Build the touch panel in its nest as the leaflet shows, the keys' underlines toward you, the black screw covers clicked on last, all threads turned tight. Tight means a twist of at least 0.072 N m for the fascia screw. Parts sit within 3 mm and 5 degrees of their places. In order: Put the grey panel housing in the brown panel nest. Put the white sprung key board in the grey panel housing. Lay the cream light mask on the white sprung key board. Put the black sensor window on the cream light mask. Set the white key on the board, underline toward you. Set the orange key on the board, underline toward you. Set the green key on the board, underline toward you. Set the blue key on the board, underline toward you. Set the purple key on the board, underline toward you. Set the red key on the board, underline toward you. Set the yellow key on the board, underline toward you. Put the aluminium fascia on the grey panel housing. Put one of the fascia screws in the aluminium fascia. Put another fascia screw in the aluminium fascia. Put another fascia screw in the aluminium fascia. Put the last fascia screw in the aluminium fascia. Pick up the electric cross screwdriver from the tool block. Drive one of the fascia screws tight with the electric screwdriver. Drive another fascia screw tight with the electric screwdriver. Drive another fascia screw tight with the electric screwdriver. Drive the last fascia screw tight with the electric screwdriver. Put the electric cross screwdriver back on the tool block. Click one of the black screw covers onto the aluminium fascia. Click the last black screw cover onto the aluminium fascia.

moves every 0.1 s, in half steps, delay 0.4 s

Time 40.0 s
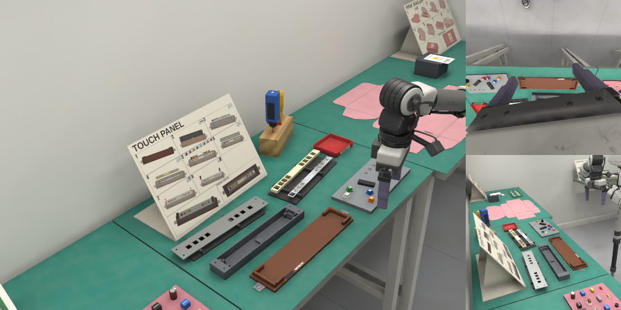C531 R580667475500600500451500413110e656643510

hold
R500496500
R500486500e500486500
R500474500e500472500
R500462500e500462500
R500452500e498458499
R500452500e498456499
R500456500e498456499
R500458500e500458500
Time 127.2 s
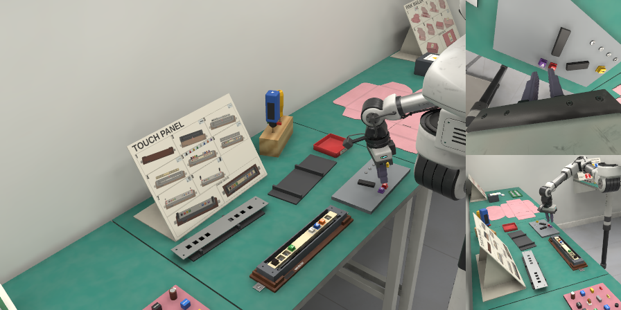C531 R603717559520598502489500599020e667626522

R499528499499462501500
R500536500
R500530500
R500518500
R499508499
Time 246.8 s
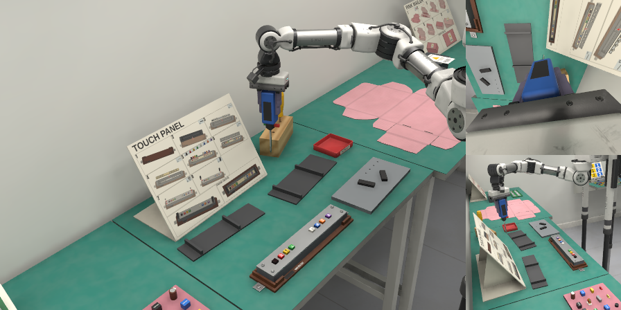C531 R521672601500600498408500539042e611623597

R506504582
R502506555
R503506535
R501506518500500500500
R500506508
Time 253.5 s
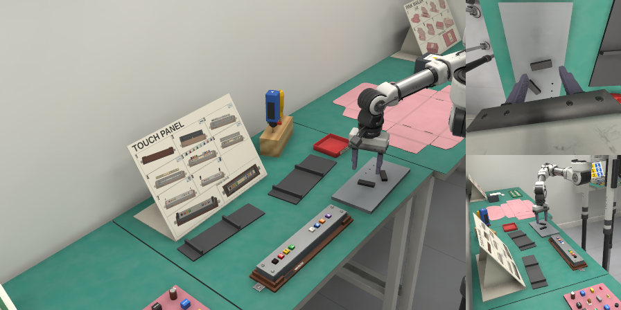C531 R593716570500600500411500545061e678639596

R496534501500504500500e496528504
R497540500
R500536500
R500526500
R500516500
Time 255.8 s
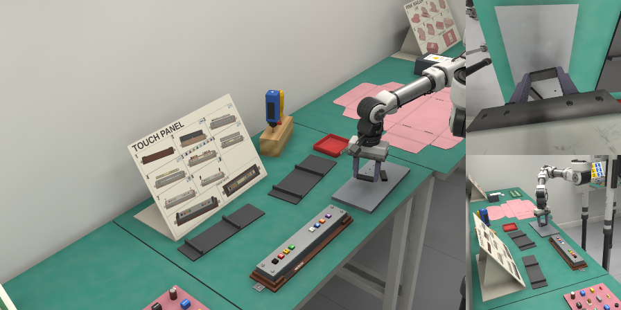C531 R589718565500600500412500547051e670642599

R411494399499510501500e336520492
R411496399499510501500e338518473
R411498399500510500500e346516461
R413498398500510500500
R411498399500510503500
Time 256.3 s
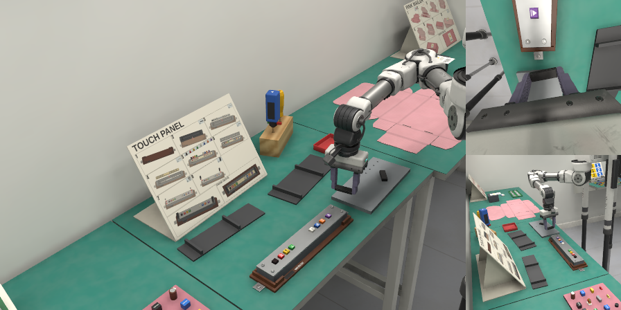C531 R565713538500600500416500555051e627647603

R411498399500510503500
R410496401500510503500
R410496401499510501500
R411500402499508501500
R415504407500506503500
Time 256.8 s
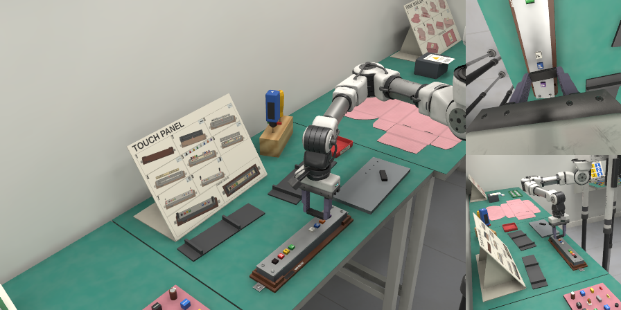C531 R541712510500600500422500563051e587649587

R426508418500506503500e439508417
R440510436e456516429
R456514456e471510448
R473516474e483506467
R485516487
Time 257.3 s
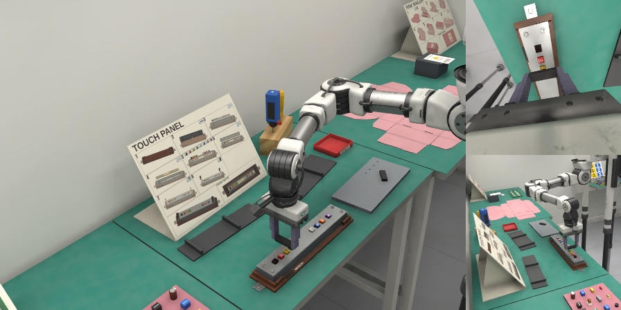C531 R518713484500600500427500569051e564650562

R492512494
R496508498
R499504501
hold
hold
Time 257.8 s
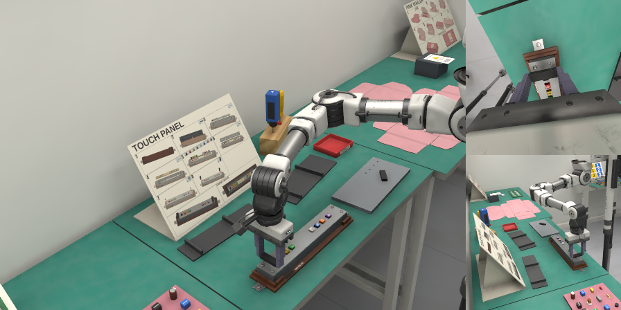C531 R511716477500600500427500569051e559652554

hold
R496502496500502500500
R492504491
R492506491
R495508494
R497510497
R500512500
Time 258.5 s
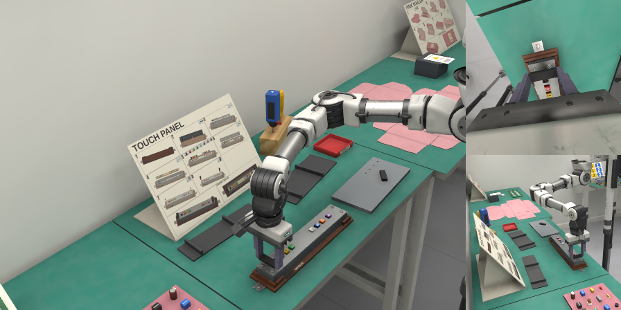C531 R511717477499600500428500569051e559653553

R500514500
R500516500
R500522500
R500528500
hold
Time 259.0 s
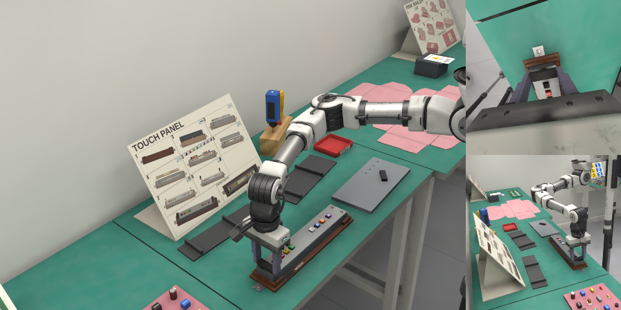C531 R510720475499600499428500569051e558654551

hold
hold
R500512500
R500502500
R500498500
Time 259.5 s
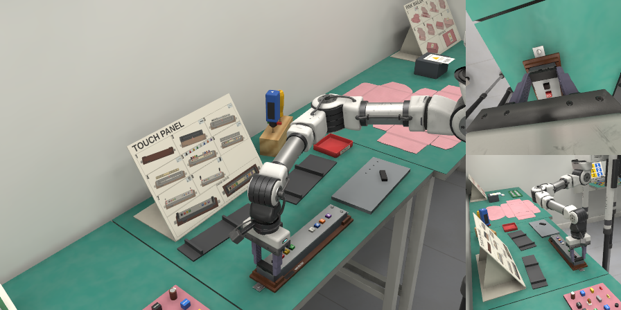C531 R510721475499600499428500569051e558655551

R500494500
hold
R499494501
hold
hold
R500504500
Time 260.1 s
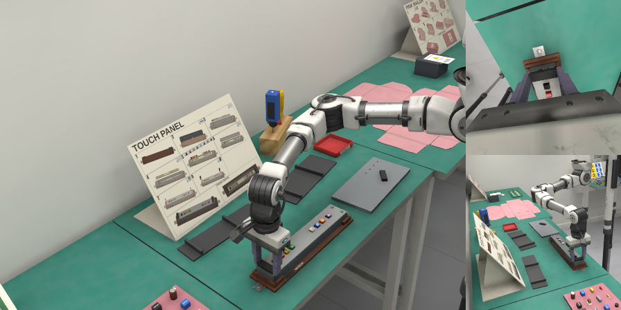C531 R510720475499600499428500569051e558654551

R500510500
hold
R500504500
R499502501
hold
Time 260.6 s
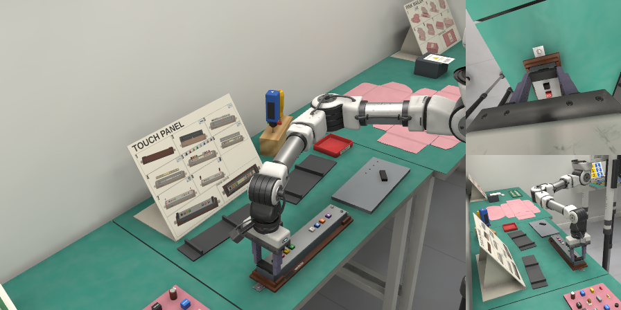C531 R510721475500600500428500569051e558654551

hold
R500502500500500500510
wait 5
R500490500
R500472500
R513462520500502500500
R540466561500504500500
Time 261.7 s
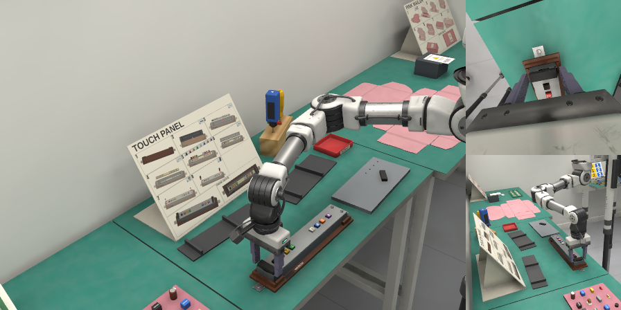C531 R510721475500600499428500569061e558654551

R562476593500510500500
R573486604500516500500
R576496607501522499500e583502603
R576504610500528497500e592508595
R577506609500530497500e603504593
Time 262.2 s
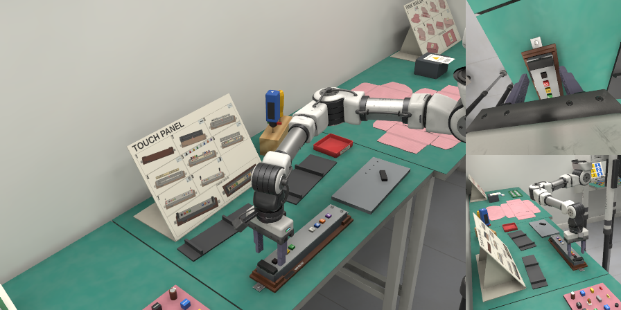C531 R515714484499600499430500571061e565650564

R580506609501532499500e610502583
R583506606501532499500
R586506601500530497500
R590508599500530497500
R593508597501530499500
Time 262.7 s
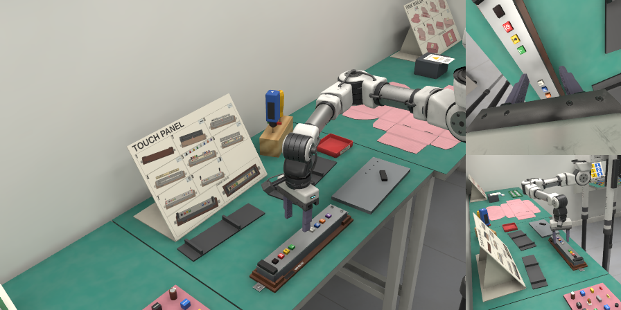C531 R536713513499600500448500586061e591651590

R596506591500530500500e653498529
R599506588499532499500e661502514
R602506586500532497500
R605506583501530499500
R605506580501528499500
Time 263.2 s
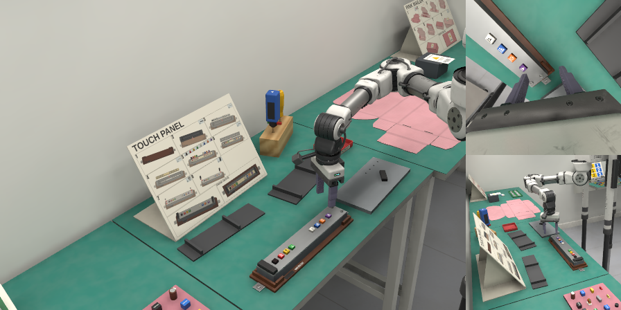C531 R558715538499600500472500596061e621650602

R603504578500524500500
R595504573499518499500e641484440
R581504564499510499500e615488439
R562504549501506499500
R543504534
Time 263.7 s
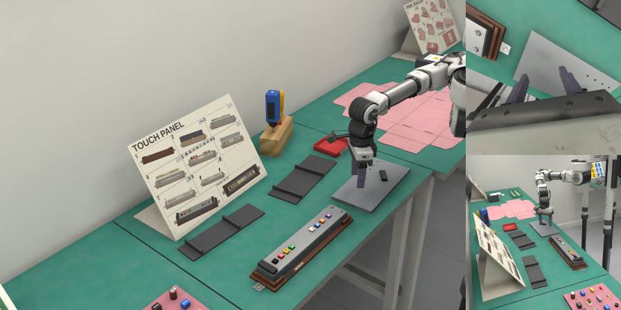C531 R589716563499600500503500600061e676646597

R523502519
R510500507
R501500501
hold
hold
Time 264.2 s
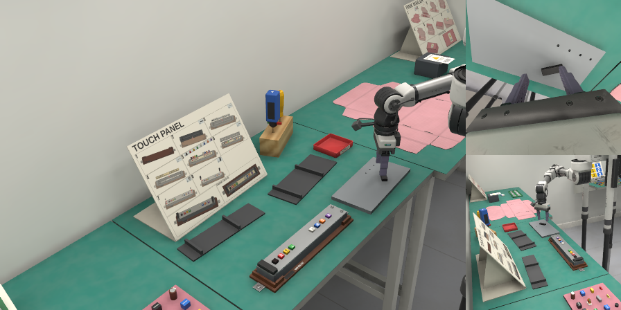C531 R607717576500600500510500599061e696643585

R505506506
R509514513
R509522513
R507528507
R503532503
R501532501
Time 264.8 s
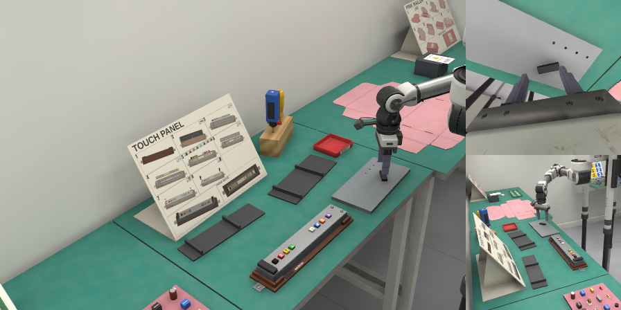C531 R608718578500600500510500599061e697643584

R500524500
R500514500
R500506500
hold
hold
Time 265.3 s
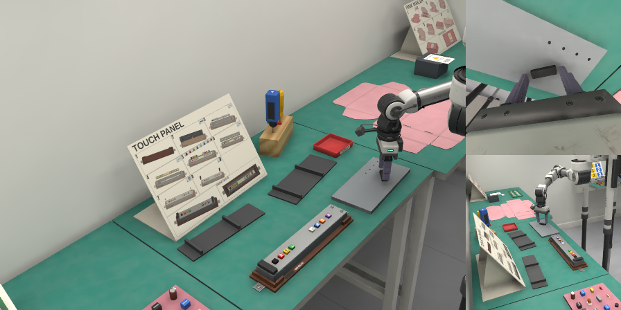C531 R609726579500600500510500599061e697647583

R500500500500500500460
R500500500500500500460
R500500500500500500460
hold
R500500500500500500460
R500500500500500500490
R500490500500500500490
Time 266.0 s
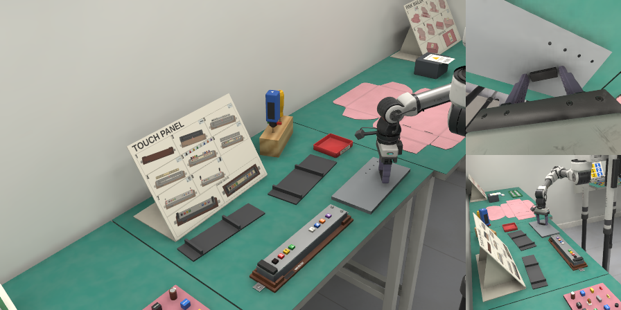C531 R609727579500600500510500599057e697647584

R500470500500500500490
R485458492500496500500
R455456479500488500500e459494533
R428464464500474500500
R408474452500458500500
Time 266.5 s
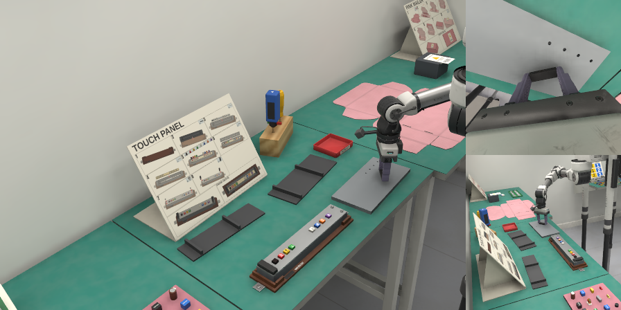C531 R609724579500600500510500599051e697646583

R403480443500448500500
R403486432499446501500
R413488422499446501500
R425488414499448501500
R438490407500450500500e371506517
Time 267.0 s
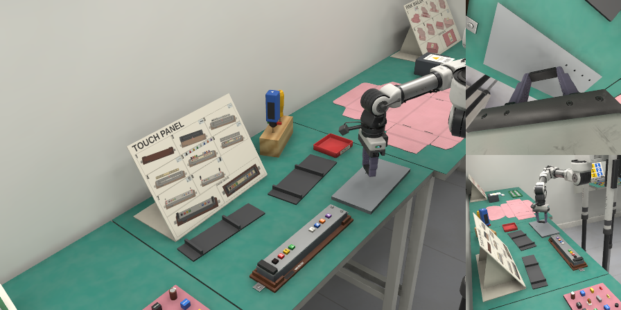C531 R589715569500600500481500598051e674644597

R449494405501452501500e377514506
R459500412499462501500e390510496
R468510431499476501500e414510493
R479516454499488501500
R490520474
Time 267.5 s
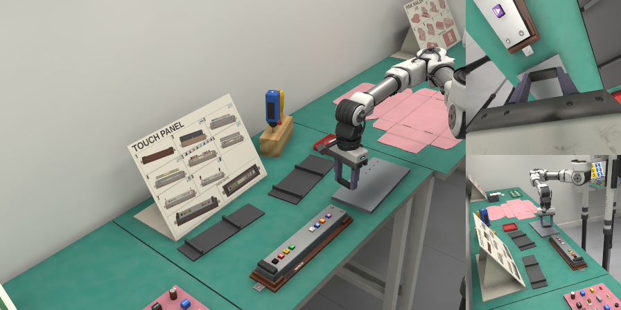C531 R570712545500600501437499577051e637645604

R495520489500498500500
R499514496
R499508499
hold
hold
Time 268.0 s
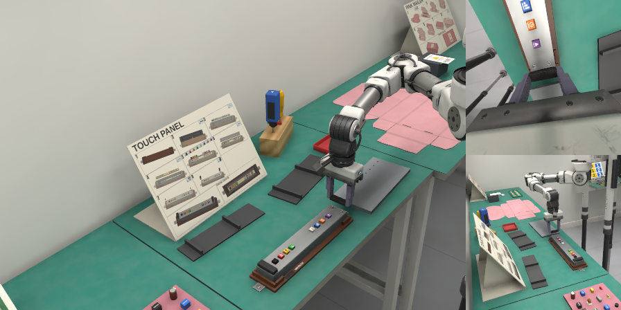C531 R565717533499600500428500569051e622648602

hold
R496502496
R492504491
R492504491
R495506494
R497510497
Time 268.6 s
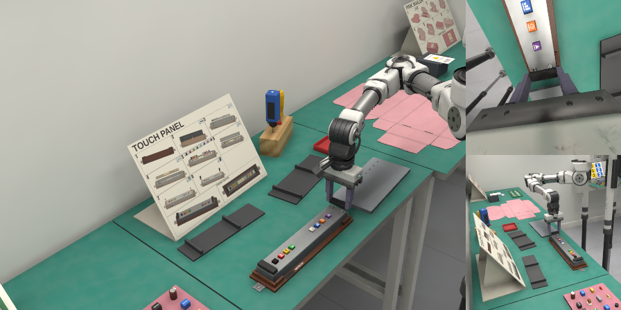C531 R564718533499600500428500569051e621649602

R500512500
R500512500
R500514500
R500516500
R500522500
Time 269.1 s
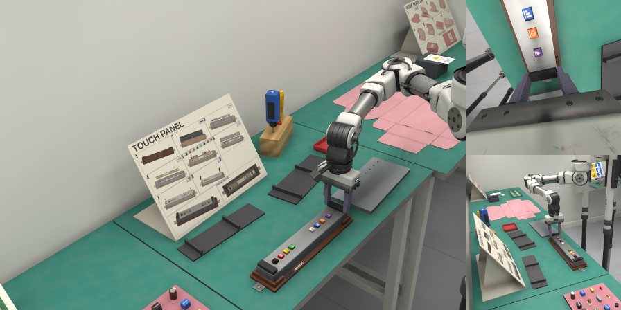C531 R563720531500600500427500569051e619650601

hold
R500522500
hold
hold
R500512500
R500504500
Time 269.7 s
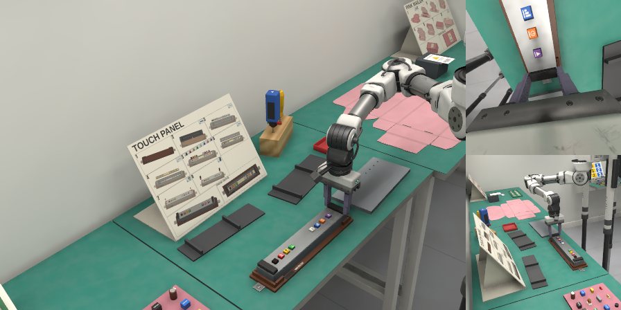C531 R563721531499600500427499569051e619651601

R500498500
R500494500
hold
hold
R500496500
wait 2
